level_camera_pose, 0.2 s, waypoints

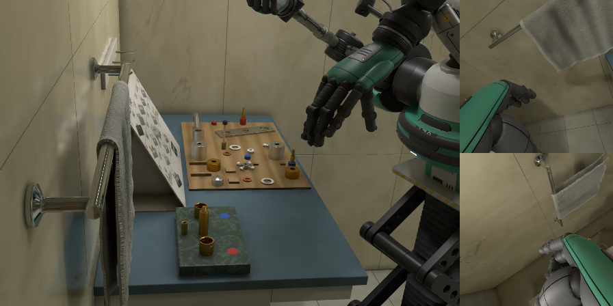R 75 85 1239, -11 -77 -63, -56 57 -60, 72, tips 15 -12 123, 15 106 124, 6 43 75, -10 40 66, -21 39 59. L 182 267 734, 0 100 0, 89 0 45, 96, tips 15 12 123, 21 -106 124, 4 -106 125, -13 -107 122, -28 -104 102. Base. Camera 669, 2 39 92, 100 -5 0
R519521560489423437444557440072t500500500i500500500m500500500r500500500l500500500 L546567433500600500589500545096t500500500i500500500m500500500r500500500l500500500 B500500500

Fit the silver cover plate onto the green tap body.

R492554631421470553441520422071
